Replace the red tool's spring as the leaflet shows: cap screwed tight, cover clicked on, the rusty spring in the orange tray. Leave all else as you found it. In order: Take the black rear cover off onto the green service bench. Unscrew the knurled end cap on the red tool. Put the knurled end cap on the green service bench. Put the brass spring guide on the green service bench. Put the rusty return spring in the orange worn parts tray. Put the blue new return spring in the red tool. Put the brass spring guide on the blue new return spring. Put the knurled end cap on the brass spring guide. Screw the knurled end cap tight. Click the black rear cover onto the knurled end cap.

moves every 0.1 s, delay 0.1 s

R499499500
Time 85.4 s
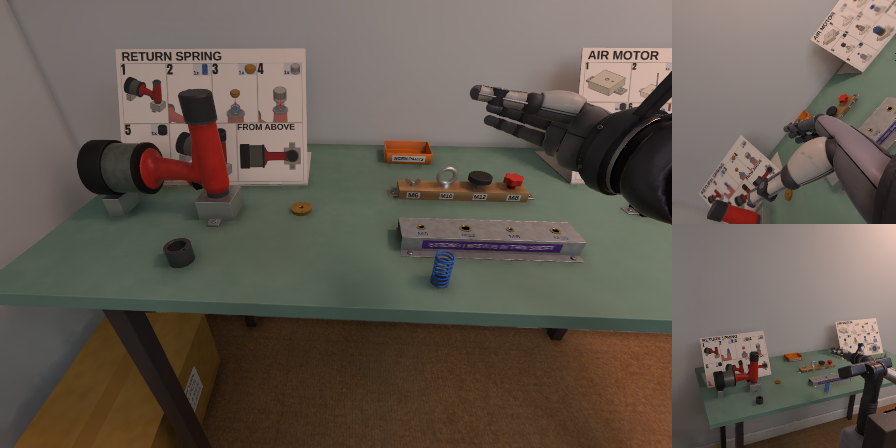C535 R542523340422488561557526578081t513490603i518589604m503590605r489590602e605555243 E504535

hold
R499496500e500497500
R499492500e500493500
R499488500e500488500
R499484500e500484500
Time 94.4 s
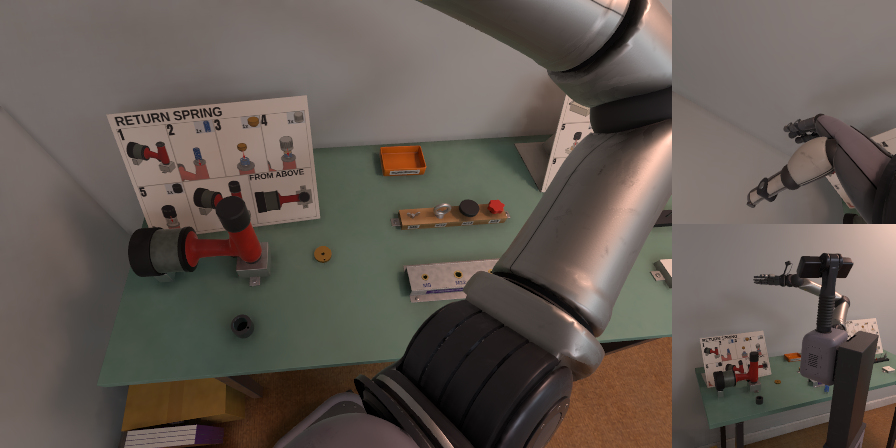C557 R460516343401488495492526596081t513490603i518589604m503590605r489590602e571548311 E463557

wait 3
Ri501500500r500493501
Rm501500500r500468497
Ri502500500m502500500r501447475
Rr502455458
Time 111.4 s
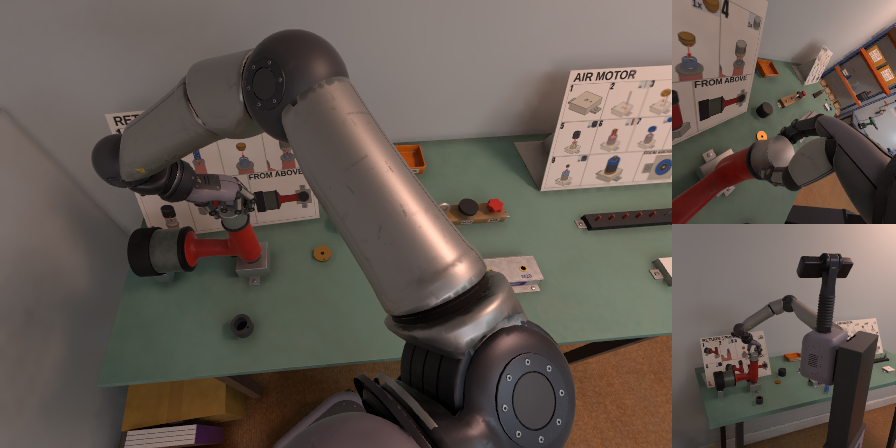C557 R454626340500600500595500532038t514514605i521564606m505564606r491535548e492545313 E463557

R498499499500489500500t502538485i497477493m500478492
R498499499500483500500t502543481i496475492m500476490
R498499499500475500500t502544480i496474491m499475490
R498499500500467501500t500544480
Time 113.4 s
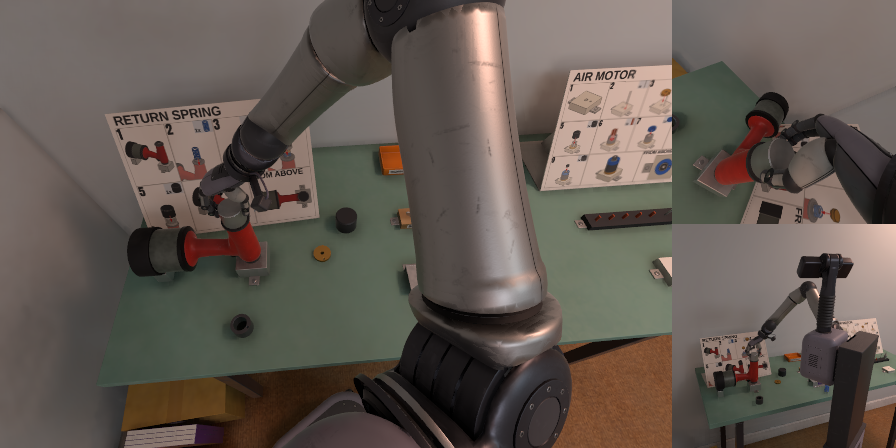C557 R453626340500600500400500496037t512511604i519561605m503562605r491536547e517529313 E463557

R500500501500435499500t505547479m502477490
R500500501500440499500t503545481i498478493m502478491e473531511
R500499501500449500500t501525495i499488498m499488497
R500499501500460500500t499500500i499500500m497498500
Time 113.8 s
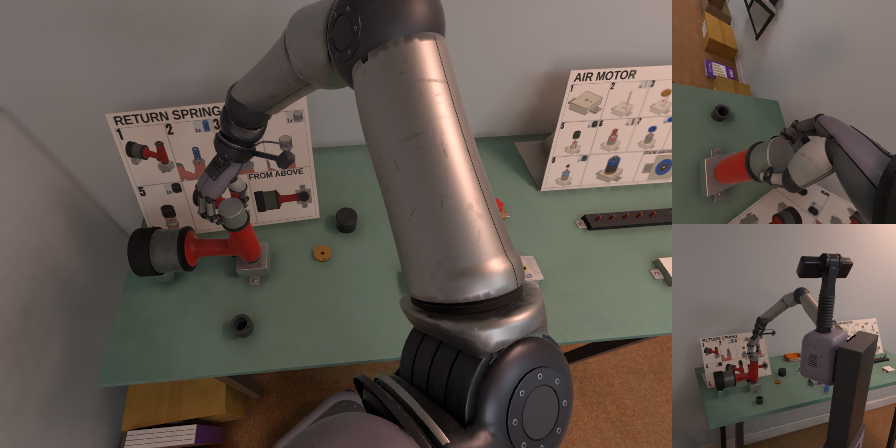C557 R453626340500600500429500429038t513511604i520561605m507562605r491536547e510538318 E463557

R499499501500473500500t500498500i499501500m498500500
Rt499497499i499502499m499501499
Rt499497499i500502499m499502499
Rt499494500i500506500m499507500r500499502
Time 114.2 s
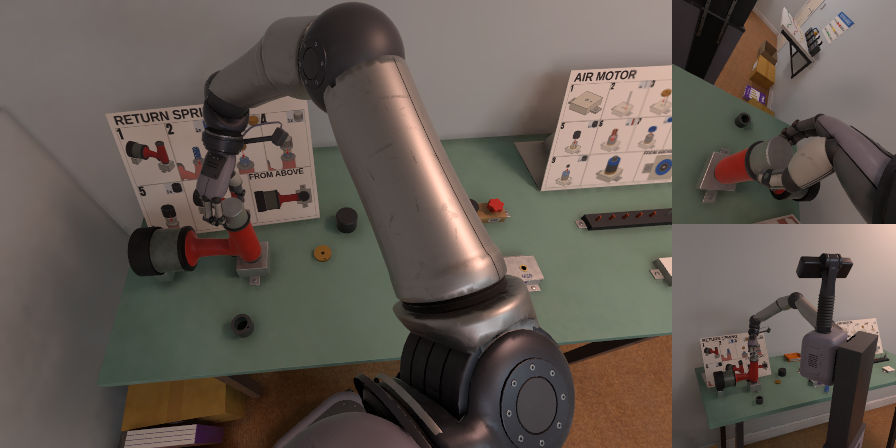C557 R454625340500600500460500408043t514509604i519565605m504564606r491536547e505543319 E463557

Ri501510500m500510499r500499504
Rt500498500m501507499r500499504
R499499499500503500500t500501500i501502500m502502500r500499505
R499499498500517500500t500502500r500499504
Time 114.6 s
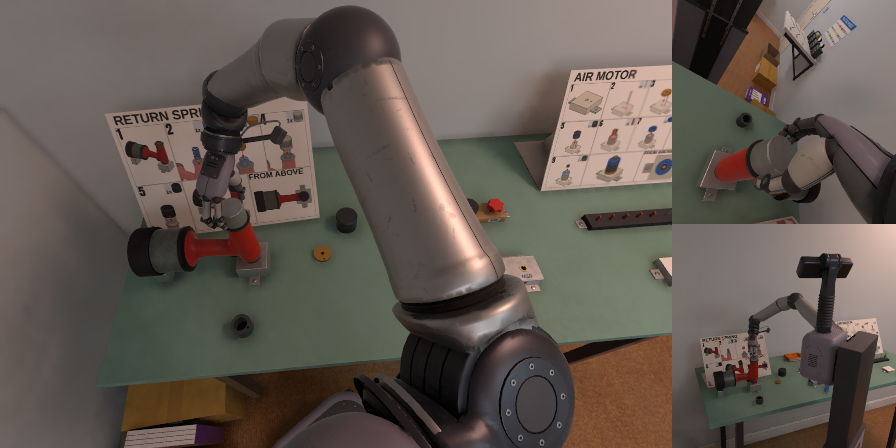C557 R454626340500600500461500408057t513504604i520574605m503573605r491535550e504544319 E463557

R500499499500534500500r500499504
R500499498500552500500t500501500e525471493
R500499498501563500500t500501500
R500499498501570500500
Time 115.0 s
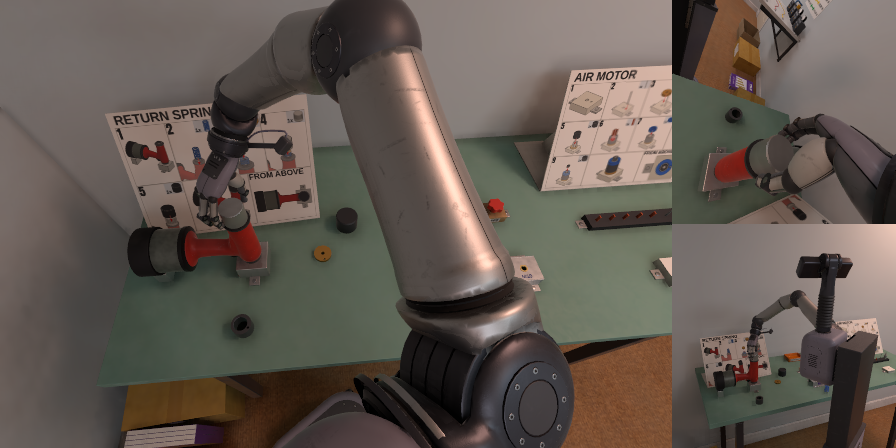C557 R453626340500600500435500424054t513506604i520573605m505572606r491534555e509539318 E463557

R501499499500572500500
R501499499500573501500
R501499500501573500500
R501499499501573500500e513491494
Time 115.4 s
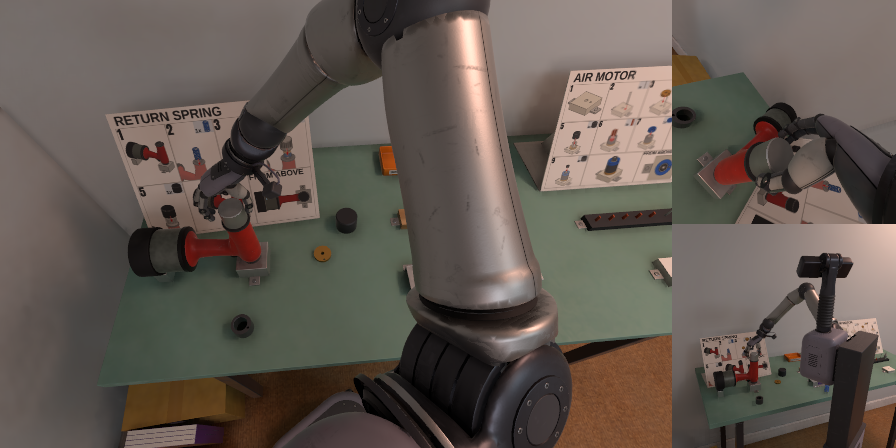C557 R453626340500600500400500494054t513506604i520573605m505572606r491534555e517529314 E463557

R502499499501573499500
R502500499501573499500
R502499500501573499500e470500492
R501500499501573499500
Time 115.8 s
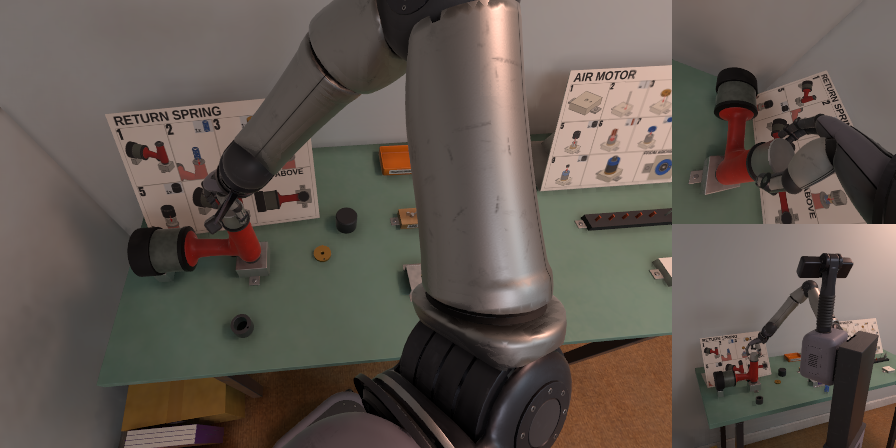C557 R453626340500600499429500570054t513506604i520573605m505572606r491534555e519527312 E463557

R500499499501573500500
R499500498501573500500
R499500498501573499500
R499500498500573499500
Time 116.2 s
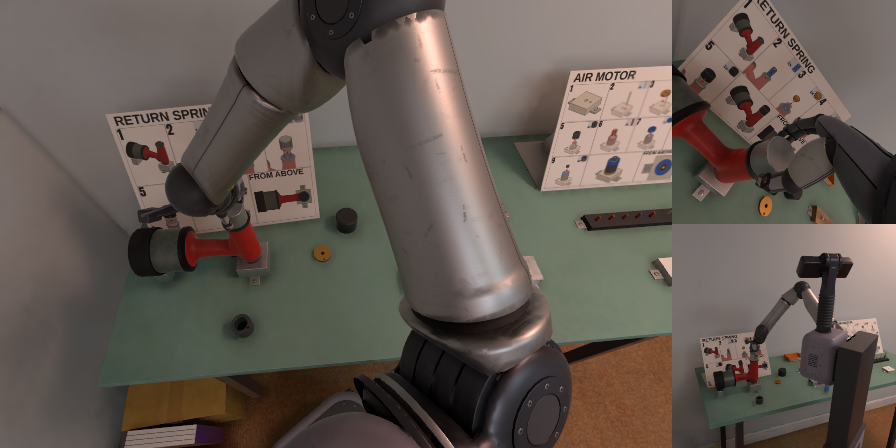C557 R454626341499600500505500600054t513506604i520573605m505572606r491534555e505528308 E463557

R498500498500572499500t500505500i500495500m500496500
R498500497500567500500t500506500m500495500
R499500497500557500500i500495500m500495500
R500500498500538500500t500505500i500495500m500495500
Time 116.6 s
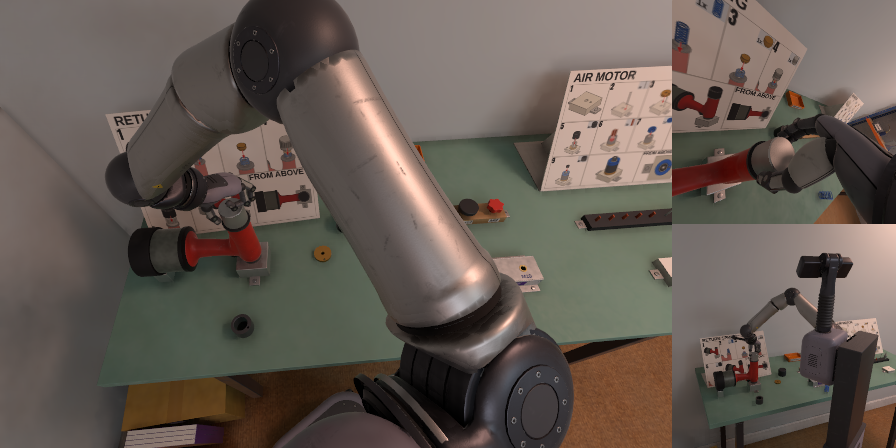C557 R454626341500600500576500565047t513509604i520569605m505569606r491534555e494537308 E463557

R501500499500518499500t500501500i500499500m500499499
R501499500500499500500t500513498i499494499m500493498r500500499
R500499499500483500500t502530492i498485498m500485496r500500498
R500498500500463500500t505544481i498477494m499478492r500500497e511480494
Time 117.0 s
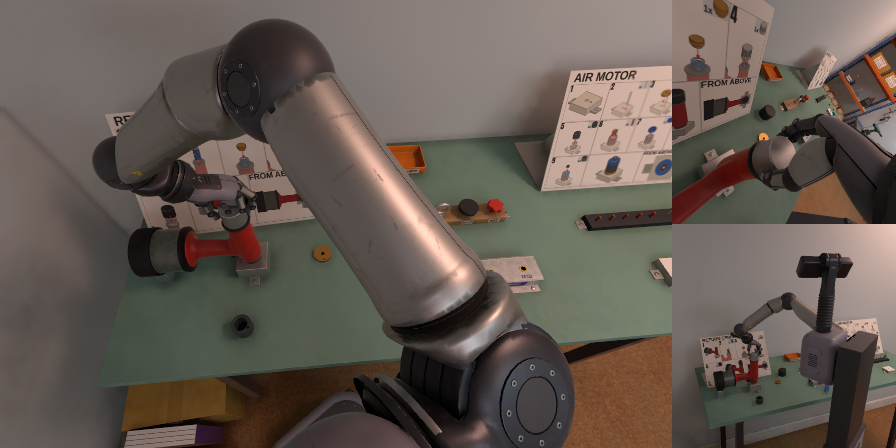C557 R454626341500600500592500538041t513512604i520566605m505567605r491534555e491542309 E463557

R501498500500445500500t504542483i498479495
R501498500500434500500t503540484i498478494m500479493r500500498
R501498499500428500500t502534488i498483496m501483495r500500498
R501499499500427500500t501527493i498488498m501487497r500500498
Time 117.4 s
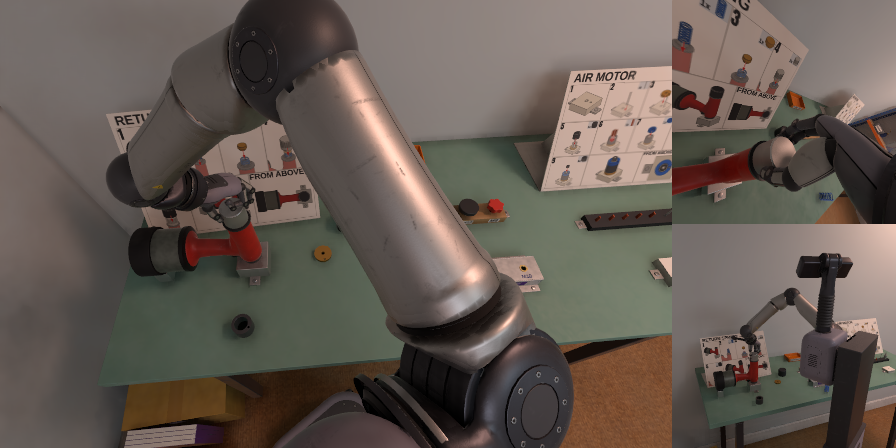C557 R454626341500600500562500579037t514514604i520564605m504565605r491534552e496534308 E463557

R501499499500426500500t500519496i498493499m501492498r500500498
R501499500500426499500t499515497i499495499m501494499r500500498
R501499500500426499500t499512498i499497499m501496499r500501498
R501499499500426500500t498509499i500498500m500498500r500501498
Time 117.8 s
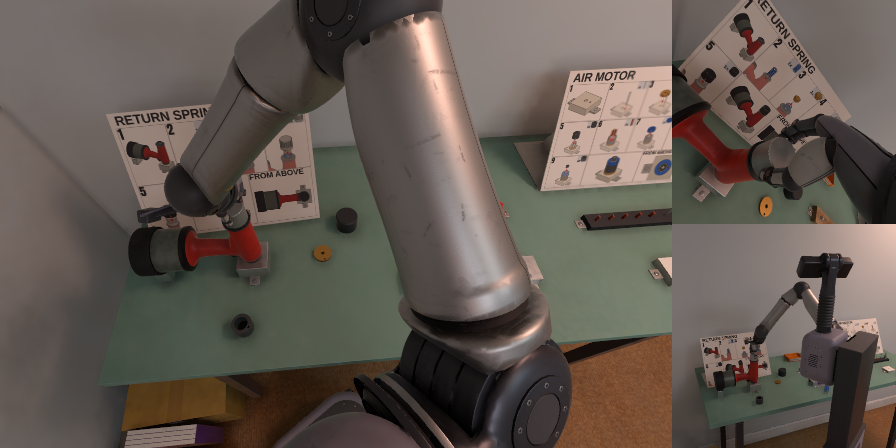C557 R454626341500600500484500599039t514512605i520564605m505564605r491534550e509528310 E463557

R500499499500426500500t498508499i500499500m500499500
R500499500500426501500t498513499i499497500m500497500r500501499
R500499500500426501500t499520496i499493499m500493498r500501500
R500499501500426500500t500527494i499489498m500490497r500501500
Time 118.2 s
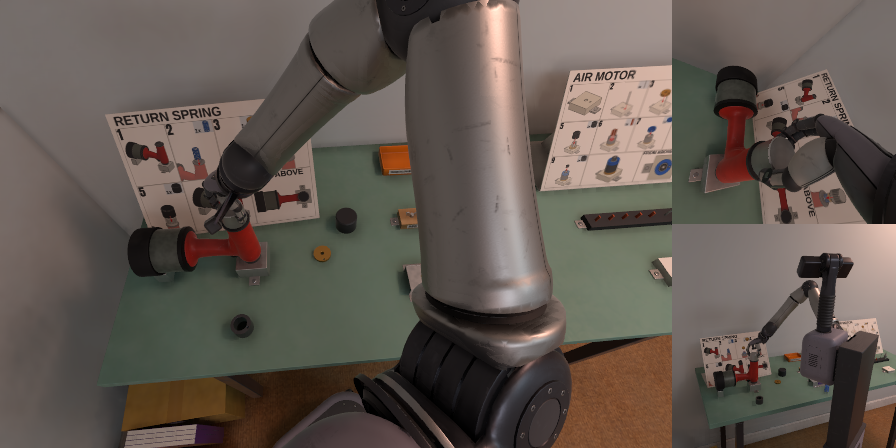C557 R453626341500600500416500554041t514511605i520564605m505565605r491535548e519527312 E463557

R500500501500426500500t500527493m500490497
R500500501500426499500t499525494i499491498r500501499
R500500501500427500500t499523495i499492499m500492498e475530515
R500499501500432500500t498520496i499493499m500493499
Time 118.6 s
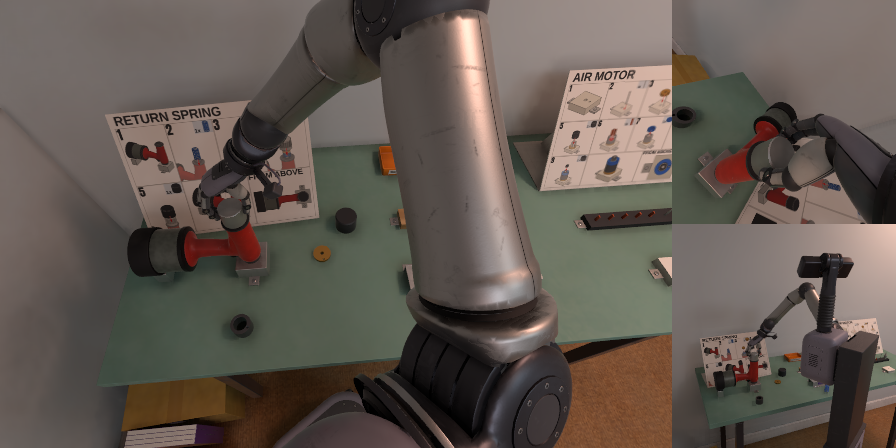C557 R453626340500600500403500474039t514512604i521563605m505564605r491536548e515531315 E463557

R500499501500439500500t498514498i499495499m500495499
R499499501500451500500t499504500i500498500m500498500
R499499501500463500500t500499500i500500499m500500499
R499499501500477500500t500497500i500501500m500501500
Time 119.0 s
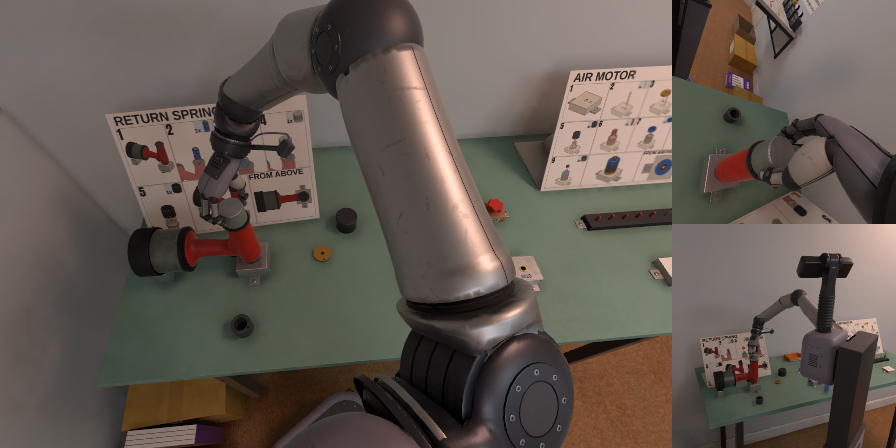C557 R454626340500600500444500417040t514512605i521565605m505565606r491536547e507541318 E463557

Rt499496500i500502500m500502500
Rt499496500i500503500m500503500
Rt499496500i499506500m500506500r500499504
Ri499506500
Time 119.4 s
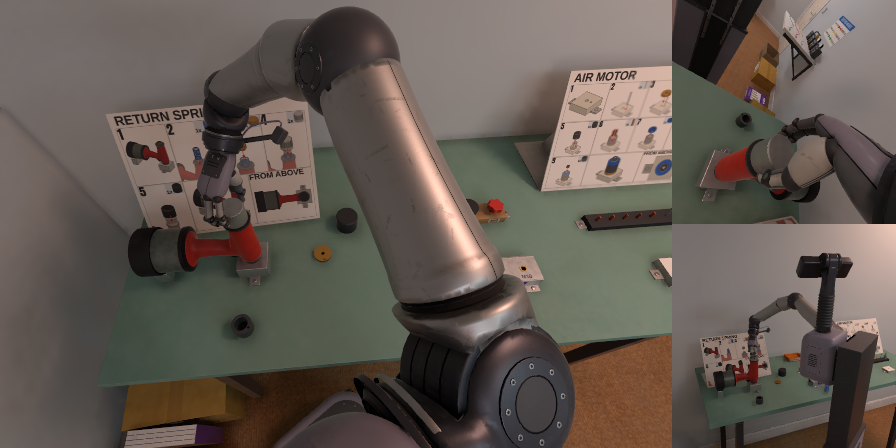C557 R454626341500600500461500408047t514508605i521568605m505568606r491536547e504544319 E463557

Rt499499500i499503500m500503500r500499504
R499500498501509500500r500499504
R499500498501525500500t499500500i500499500r500499504
R500499499501544500500r500499503
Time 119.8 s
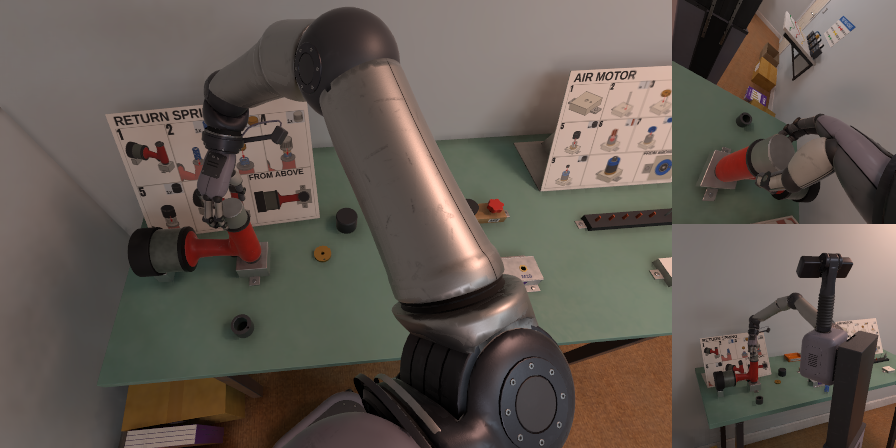C557 R454626341500600500460500408054t513506605i520573605m505572605r492535552e505544319 E463557

R500498499500559500500r500499502e527469490
R501498498500568500500
R500498498500572500500
R500499499500573500500
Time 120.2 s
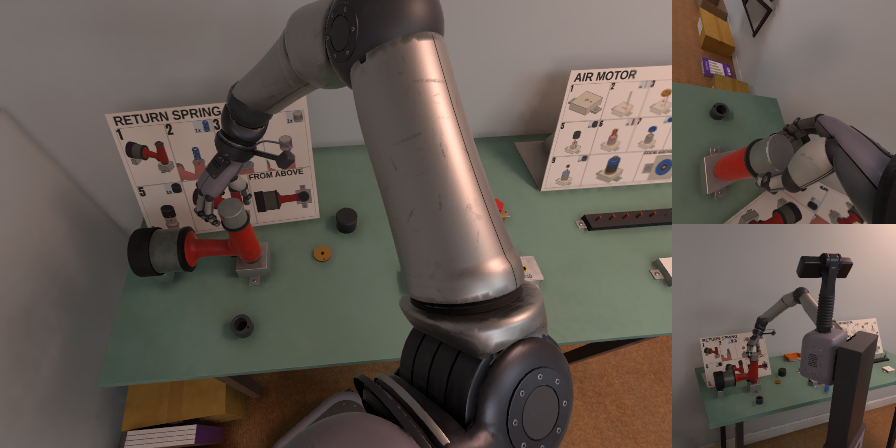C557 R453626341500600501416500445054t513506605i520572605m505572605r492534555e512535316 E463557

R501499500500573500500
R501500500501573500500
R502500499501573500500e513496500
R502500499501573499500
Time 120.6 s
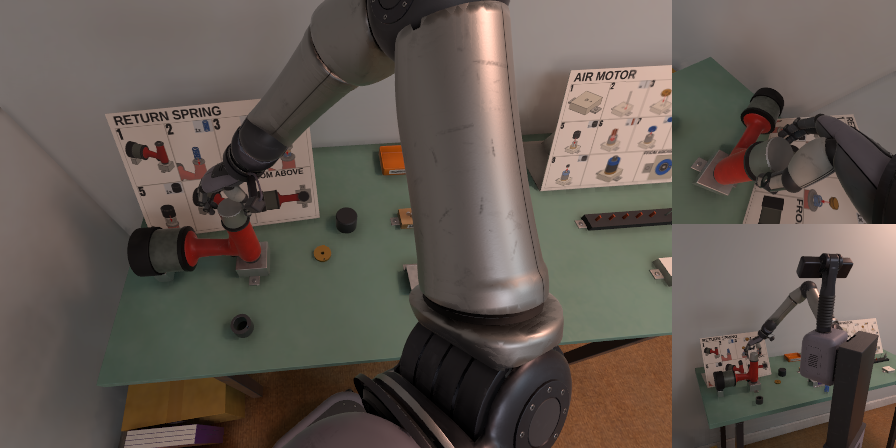C557 R453625341500600500403500526054t513506605i520572605m505572605r492534555e519527312 E463557

R502499499501573499500e482501497
R501499499501573499500
R500499499501573499500
R500499499501573500500
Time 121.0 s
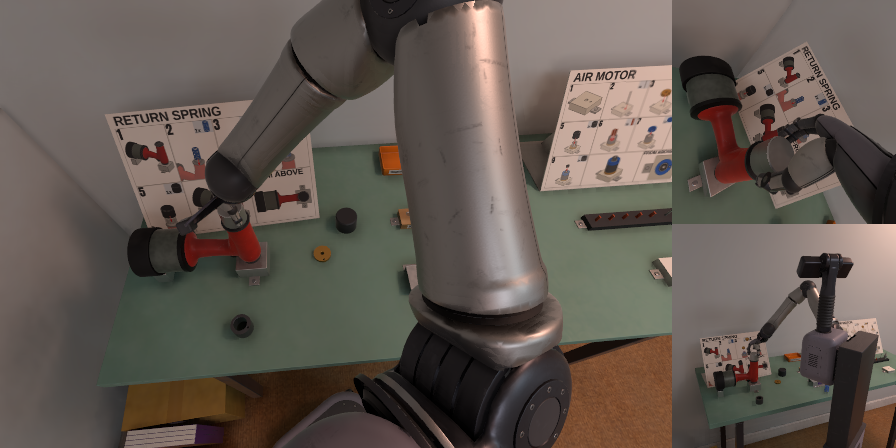C557 R453626341500600499454501589054t513506605i520572605m505572605r492534555e515527311 E463557

R499500498501573500500
R499500498501572499500
R499500497500572499500
R499500497500569499500t500504500i500495500m500495500
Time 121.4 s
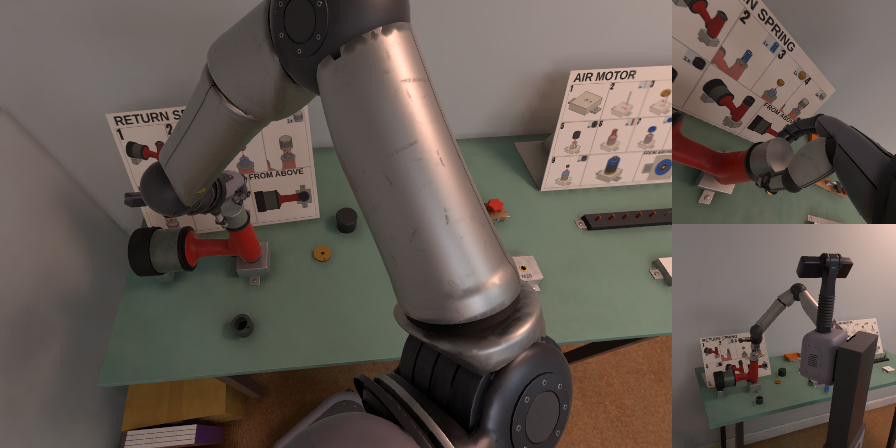C557 R454626342500600500535500593054t513506605i520572605m505572605r492534555e501531308 E463557

R499500497500564500500
R499499497500549500500t500504500i500495500m500495500
Rt500504500i500495500m500495500
R500499498500507499500t500504500
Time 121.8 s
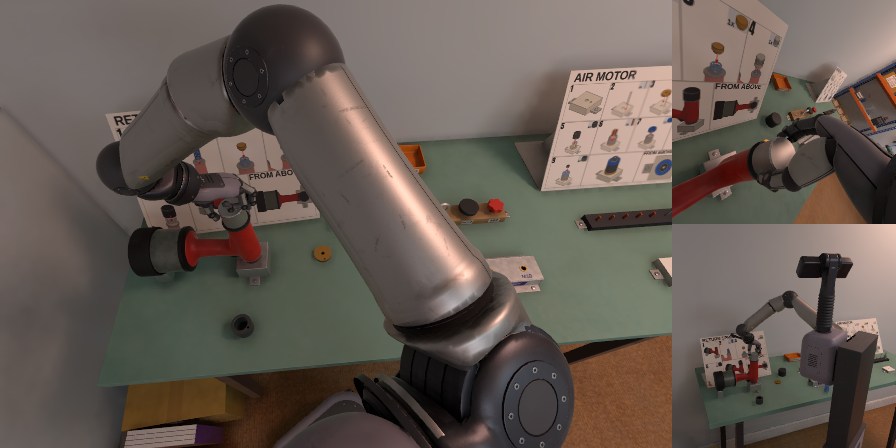C557 R454626341500600500589500545046t513510605i520568605m505568606r492534555e492540309 E463557

R500499499500491500500t500504500m500499500
R500499499500473500500t500508499i499496500m500495499
R500499499500454500500t501526494i498487498m499487496r500500498e515476494
R500499499500439500500t503540485i498479495m499479492
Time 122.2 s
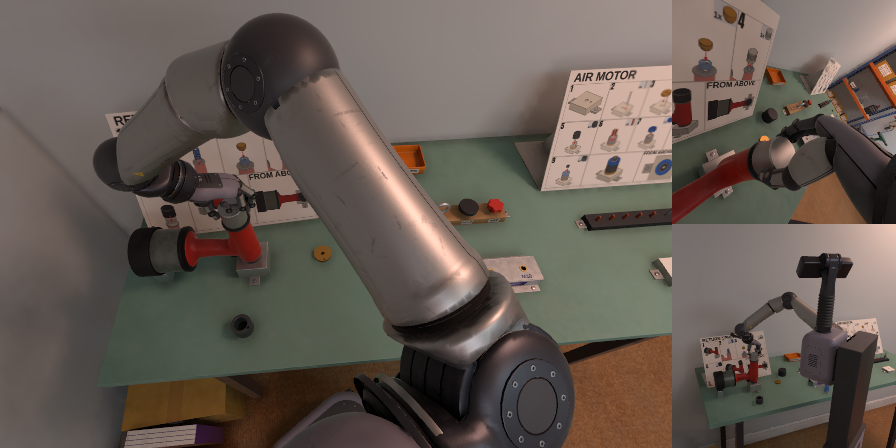C557 R454626341500600500588500547041t513512605i520565605m505567606r492534555e492540309 E463557

R501498499500430500500t503540484i498480494r500500497
R501498499500427500500t502534489i499484496m500483495
R501498499500427500500t500526492i499488497m501487496r500500498
R501499499500427499500t499519496i500493499m501492498r500500498
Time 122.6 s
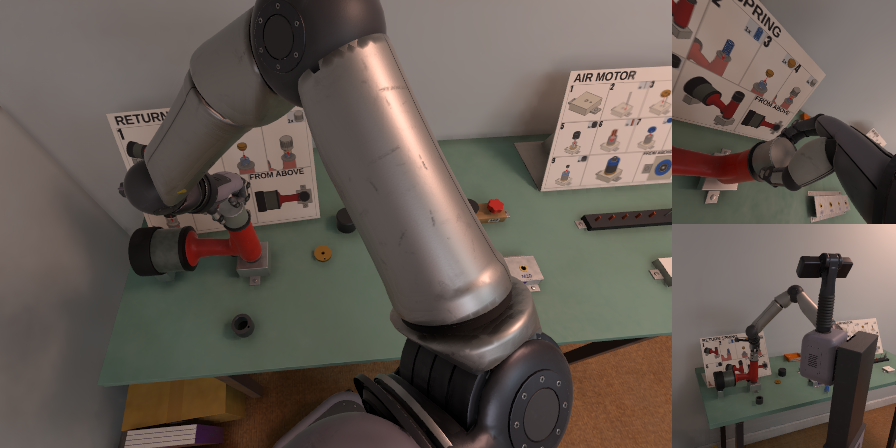C557 R454626341500600500535500594038t514513605i519563605m504564605r492534552e501531309 E463557

R501499499500427499500t497514498i500496500m501495499r500500498
R501499499500426500500t497510499i500498500m500497500r500500498
R501499499500426500500t497507499i500499500m500498500r500501498
R501499500500426500500t497505499i500500499m500499499
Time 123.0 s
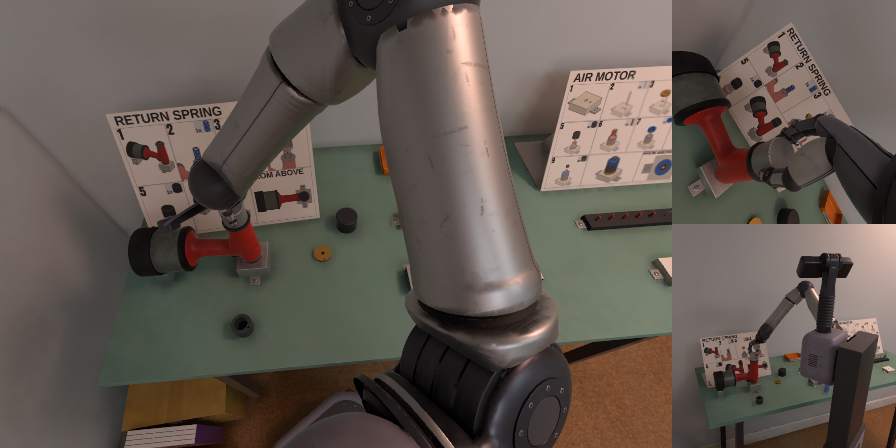C557 R453626341501600500454500589040t514512605i520563606m505564605r492534550e515527312 E463557

R501499500500426500500t497504499m500499499r500501499
R501499501500426500500t497509499i499498500m500497499r500501500
R501499501500426500500t498517498i499494500m500494499
R501499502500427500500t499529493i499489498m500488497
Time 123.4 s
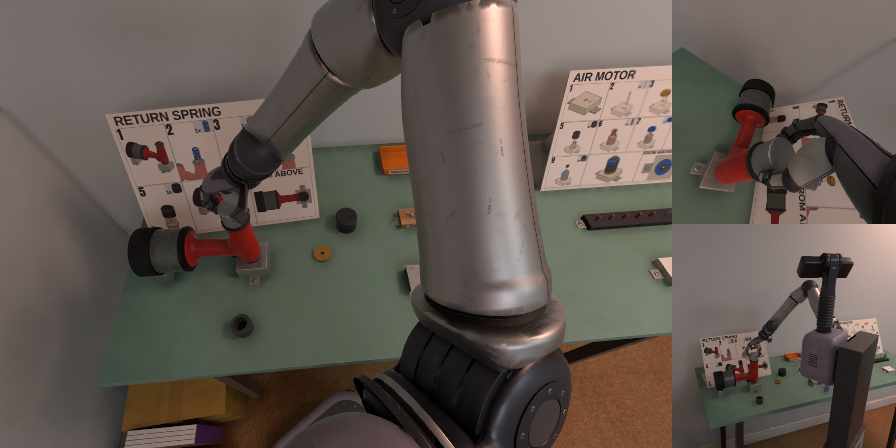C557 R453626340500600500403500525041t514511604i520564605m505565605r492535549e518527312 E463557

R501499502500427500500t500535489i499486496m500486495r500501499e476528515
R500499502500430499500t499530492i499488497m500488496
R499499502500435499500t498524494i498490498m500490497r500501498
R499499502500445499500t499512498i499495499m500494499r500500499
